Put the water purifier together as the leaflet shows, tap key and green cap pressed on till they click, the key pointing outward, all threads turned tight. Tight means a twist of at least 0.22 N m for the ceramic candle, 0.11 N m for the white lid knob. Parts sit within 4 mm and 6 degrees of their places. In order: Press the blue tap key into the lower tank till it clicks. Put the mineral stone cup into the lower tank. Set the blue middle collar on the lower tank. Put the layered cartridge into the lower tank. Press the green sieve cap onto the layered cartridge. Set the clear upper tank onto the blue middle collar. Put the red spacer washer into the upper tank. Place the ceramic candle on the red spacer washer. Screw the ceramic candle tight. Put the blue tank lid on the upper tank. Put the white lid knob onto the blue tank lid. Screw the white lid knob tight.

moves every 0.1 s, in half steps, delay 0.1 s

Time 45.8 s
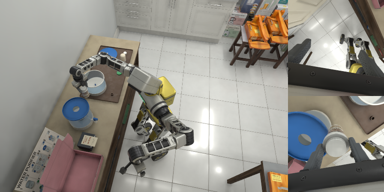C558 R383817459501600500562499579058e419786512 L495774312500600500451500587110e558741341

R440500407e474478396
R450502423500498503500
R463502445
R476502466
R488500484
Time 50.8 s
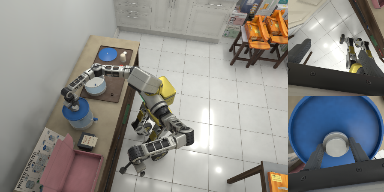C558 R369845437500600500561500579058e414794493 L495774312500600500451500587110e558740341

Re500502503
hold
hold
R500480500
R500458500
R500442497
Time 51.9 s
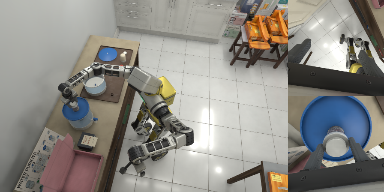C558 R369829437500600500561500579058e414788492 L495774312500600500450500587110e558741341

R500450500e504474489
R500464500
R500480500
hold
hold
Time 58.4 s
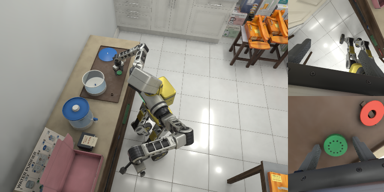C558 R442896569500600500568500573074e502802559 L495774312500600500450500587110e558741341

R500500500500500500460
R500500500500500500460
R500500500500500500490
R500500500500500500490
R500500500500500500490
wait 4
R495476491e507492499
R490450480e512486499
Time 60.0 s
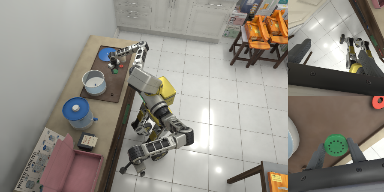C558 R434873554499600501568500573050e503796559 L495774312500600500450500587110e558741341

R445416401e442494507
R442426396e424500506
R438436391e403504499
R436448385e385506493
R435458381
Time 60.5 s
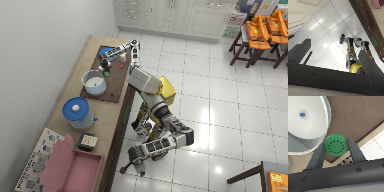C558 R419853527500600500568500573050e485794561 L496774312500600500450500587110e558741341

R432464380
R434470379
R434470379
R434470379
R432470380
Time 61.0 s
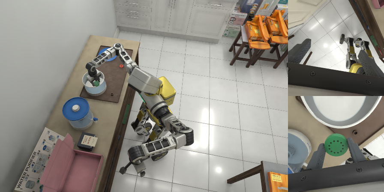C558 R401844494500600500568500573050e450795551 L495774312500600500450500587110e558741341

R432470380e399492406 Le499500498
R434472379e410486398
R434470379e422484391
R435472381
R436474385
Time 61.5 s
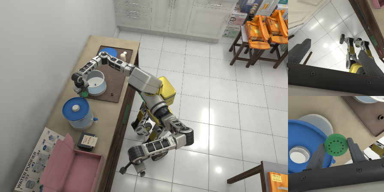C558 R383836461501600500568499573050e424793524 L495774312500600500450500587110e558741341

R441478399
R450482417
R463486440
R476492463
R488496484
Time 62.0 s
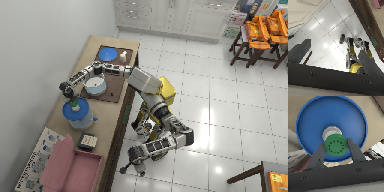C558 R370831438501600500568499573050e414790495 L495774311500600500450500587110e558741341

hold
hold
R500500500
R500504500
R497524500
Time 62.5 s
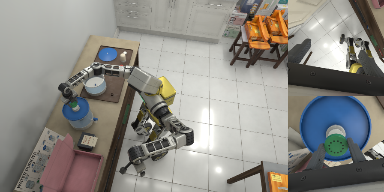C558 R369830437500600500568500573050e414789492 L495774312500600500450500587110e558741341

R497544500
R498550501e499516506
R500546500
R500532500
R500524503
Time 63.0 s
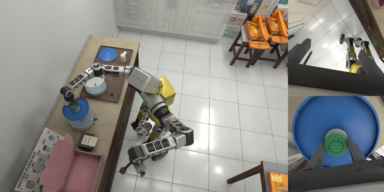C558 R369841437500600500568500573050e414793493 L495774312500600500450500587110e558741341

R498520501
R500516500
R500518500
R500516500
R500510500
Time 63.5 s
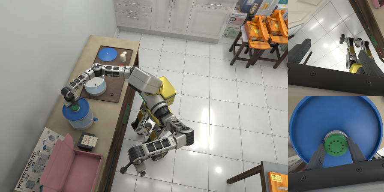C558 R369843437500600499568501573050e414794494 L496774312500600500450500587110e558741341

R500504500
R500502500
hold
hold
R500502500502500499516
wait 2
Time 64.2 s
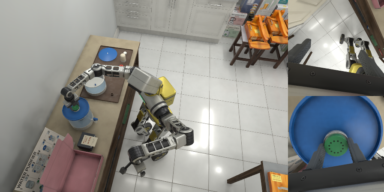C558 R369843437500600500568500573059e414794494 L496774312500600500450500587110e558741341

hold
R500488503
R500466510
R503456536498500501494
R506462579498498501500
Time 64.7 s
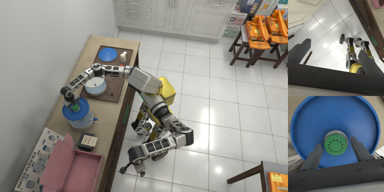C558 R369840438500600500568500573066e414793494 L495774311500600500450500587110e558741341

R507480613500496500492
R508500631502494499500e534496605
R510518634502494499492
R511530631500496500500
R508542628500496500500
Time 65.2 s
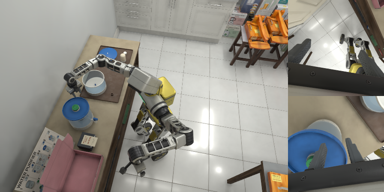C558 R371837467500600500565500576044e421792518 L495774312500600500451500587110e558742341

R508556621499494498500
R508560608502496499496
R507554591502498499500
R504542568500498500500
R503530546
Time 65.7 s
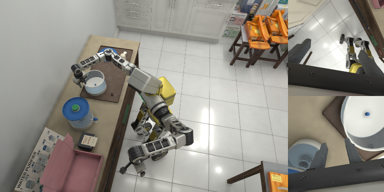C558 R373852500500600500562500578040e435797539 L495774312500600500450500587110e558742341

R501516527
R501506512
hold
hold
hold
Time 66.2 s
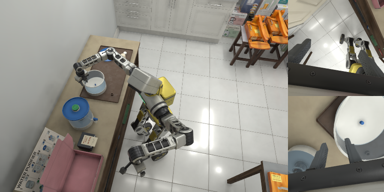C558 R374855504500600500562500579040e437798540 L495774312500600500450500587110e558742341

R498524501
R498546501
R501554502
R500550500500498500500
R500544500
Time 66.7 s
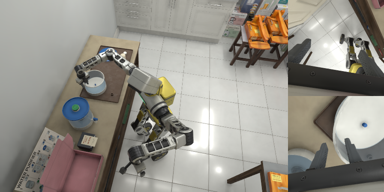C558 R374864505500600500562500579040e436799540 L495774312500600500450500587110e558742341

R500536500
R500522500
Re499496498
hold
R500500500500500500460
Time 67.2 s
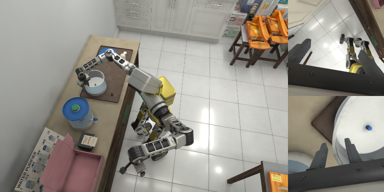C558 R374870505500600500561500579040e435800539 L495774312500600500450500587110e558741341

hold
hold
R500498500
hold
hold
R500476497
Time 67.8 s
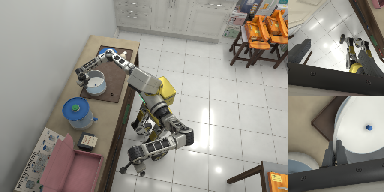C558 R374870505500600500561500579005e435800539 L495774312500600500450500587110e558741341

R501448492500498500500
R502416473500490500500
R504396454502482499500
R506388432502476499500
R507388421502472499500e467476465 Le501500502
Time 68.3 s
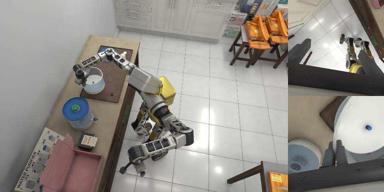C558 R374849495500600499552501586005e433797537 L495774312500600500450500587110e558741341

R506390417500470500500e463470455
R506392417501470502500
R506394414502468499500
R507398411502468499500
R509414397500464500500e464454421
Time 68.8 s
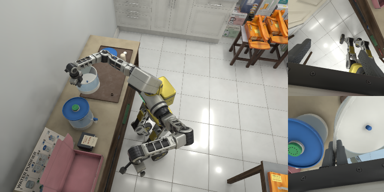C558 R376823475500600499527500596005e425790526 L495774312500600500450500587110e558741341

R510434386501458502500e469446415
R510458376503454500500e475446406
R509478369503452500500e479460398
R511488367501452502500e482474390
R510490370501454502500e490484386
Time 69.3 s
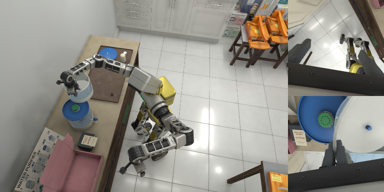C558 R378810442500600499486501599005e417778502 L495774312500600500450500587110e558741341

R510492389501460502500e499488397
R507492408501468502500e506488409
R504494436501478502500
R502494458501484502500
R501498482
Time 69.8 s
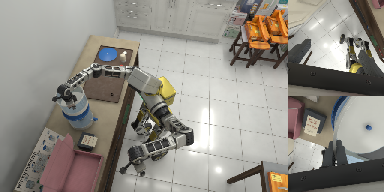C558 R381809417501600499456501590005e417775477 L495774311500600500450500587110e558741341

hold
R500498503
R501496502504500502500
hold
R500500500
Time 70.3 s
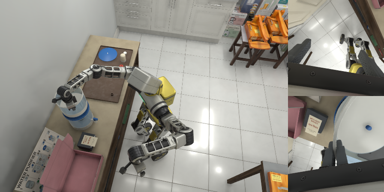C558 R381809415500600499454501589005e417775474 L495774312500600500450500587110e558741341

R497512502499500498500
R495526504494500495500
R497528502
R498520504
R496508508
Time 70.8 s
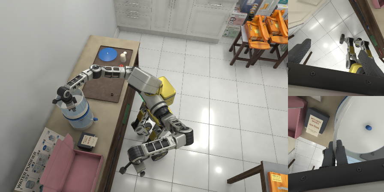C558 R380814416503600495454506589005e416778476 L495774312500600500450500587110e558741341

R495502514
R497508510504500502500
R500514500508500504500
R502516496511500504500
R504516495509500505500
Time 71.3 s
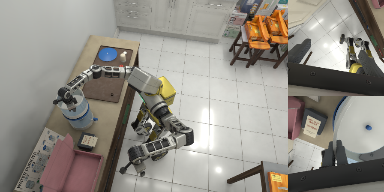C558 R379817417502600498454503589005e416780477 L495774312500600500450500587110e558741341

R505514496
R505510496
hold
hold
R502498499
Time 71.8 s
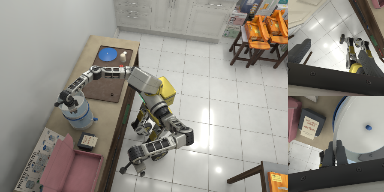C558 R380820416500600501454499589005e416781476 L495774312500600500450500587110e558741341

hold
hold
hold
R500500500497500500533
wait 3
R501488504502502499500
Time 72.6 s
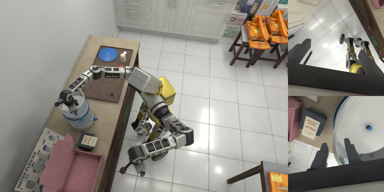C558 R380820415500600499454501589038e415781477 L495774312500600500450500587110e558741341

R503466510502506499500
R509440521500512500500e507466515
R516422541500522500500e508460537
R525430572501536502503e509462574
R538466605500552500500e510472614
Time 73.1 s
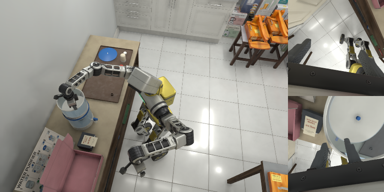C558 R383806422500600500466500594038e417775480 L495774311500600500450500587110e558741341

R547494626500564500500e519492642
R550502633500568497503e528508640
R551506630500568497505e537518629
R549512624500566497500e544528618
R542542609502556499500e546540604
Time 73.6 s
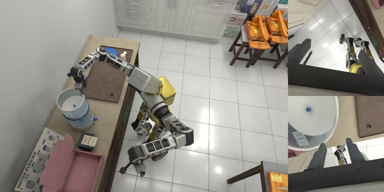C558 R395805456499600499524501597046e423773514 L495774312500600500450500587110e558741341

R531586585502542499500
R523618566502534499500
R523626558500532497500
R526616566499534498504
R530602578500538500500
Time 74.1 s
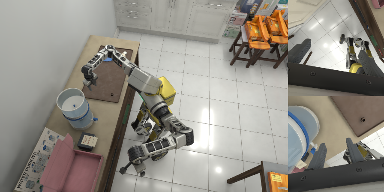C558 R403831476500600500559500581047e435787538 L495774311500600500450500587110e558741341

R535584594500546500500
R541566608500556500500
R545554617500562500500e617542556
R546552621502562499500e624544545
R546552621502562499504e627536533
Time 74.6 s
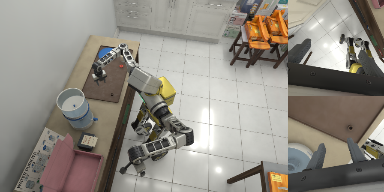C558 R414851504500600500590501543050e460799555 L496774312500600500450500587110e558741341

R546552621500562500500e623526518
R546552621502562499500e616520509
R545550622502562499500e603518498
R545550622502562499500e588514492
R546552621500562500500e577514488
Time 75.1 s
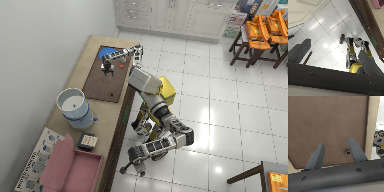C558 R426865537500600500599500486054e492807560 L495774312500600500450500587110e558741341

R545552620500562500503e563516486
R545552620503562500500e547518486
R545552620502560499500e529500492
R545550620500560500500e516490498
R540546610501556502500e506502498
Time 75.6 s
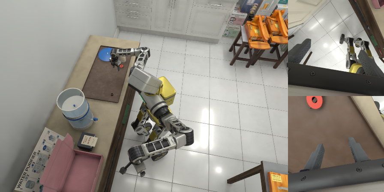C558 R439880573500600499571499430057e508809557 L495774312500600500450500587110e558741341

R535540594503548500500e496516498
R525530572502538499503
R515520549500526500500
R507512528501514502500
hold
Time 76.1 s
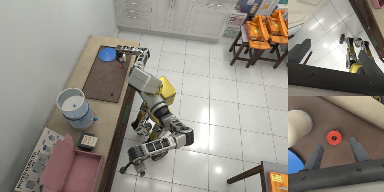C558 R446888590500600499546499411060e506812556 L495774312500600500450500587110e558741341

R500500503
hold
hold
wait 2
R502516499
R502532499
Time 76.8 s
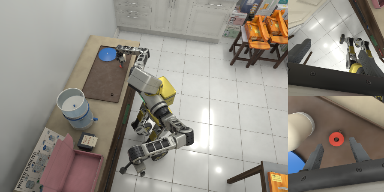C558 R446888591500600500546500411060e506813556 L495774312500600500450500587110e558741341

R500536500
R500528500
R500516500
hold
hold
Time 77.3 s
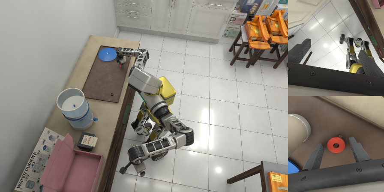C558 R446895591500600500546500411060e505816556 L495774312500600500450500587110e558741341

R500500500500500500474
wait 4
R500500500500500500495
hold
hold
R494480489
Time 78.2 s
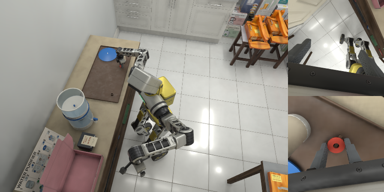C558 R446895591500600500546500411039e505816556 L495774312500600500450500587110e558741341

R488460474
R474444447
R461438421e505482504
R451440401e494486505
R448444394e481488508
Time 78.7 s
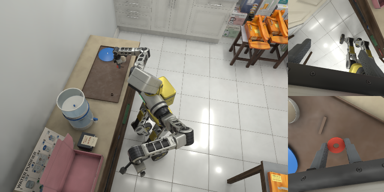C558 R438881575500600501546501411039e507811557 L495774312500600500450500587110e558741341

R445446391e467486510
R444448389e455494510
R443448387e445496510
R441446389e432494510
R444446389e419490507
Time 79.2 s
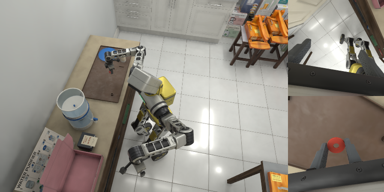C558 R425868548500600501546501411039e498809559 L495774312500600500450500587110e558741341

R445448391e407488501
R445448391e401482496
R445446391e391476486
R444446389e390474479
R442446390
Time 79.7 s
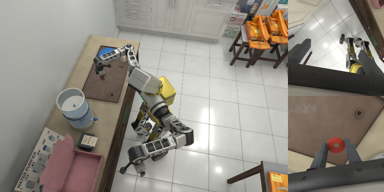C558 R410853518500600501546501411039e473804559 L495774312500600500450500587110e558741341

R445442393
R447434397
R452422403
R454414409
R458406416
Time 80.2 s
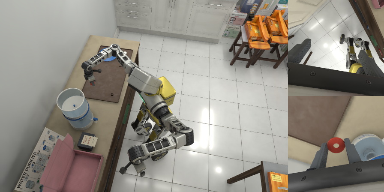C558 R396835490500600500546500411039e444793546 L495774312500600500450500587110e558741341

R460400422e439440428
R460398422e446436421
R459404418
R453428404
R446454395
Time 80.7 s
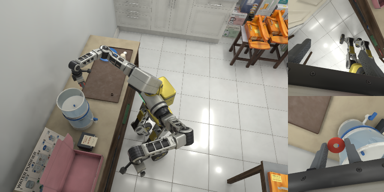C558 R385809468500600500546500411039e427778525 L496774312500600500451500587110e558741341

R445500393
R449538398
R456560418
R465562439e485516441
R476550460
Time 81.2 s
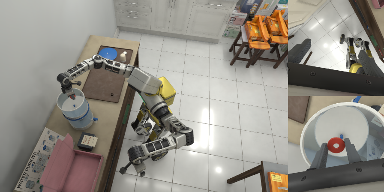C558 R372813442501600501546500411039e417774497 L495774311500600500451500587110e558741341

R484534477
R493520491
hold
hold
hold
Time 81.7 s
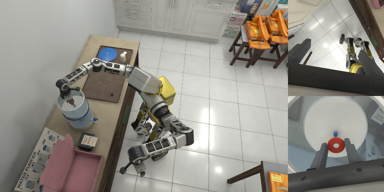C558 R369820437500600500546500411039e416776491 L495774312500600500450500587110e558741341

R501522502
R502544503
R502556503
R501556502
R501546502
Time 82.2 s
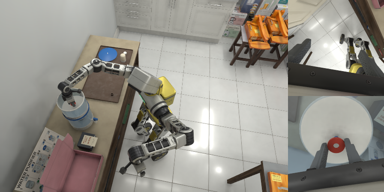C558 R370829437500600500546500411039e415780493 L495774312500600500450500587110e558741341

R501532502
R500524500
R500520500
hold
hold
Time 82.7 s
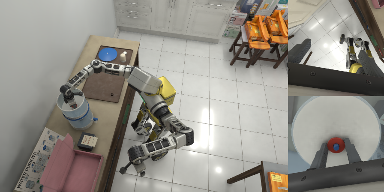C558 R370837438500600500546500411039e415784494 L495774312500600500450500587110e558741341

R500500500
hold
R500500500500500500515
hold
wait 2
R500496500
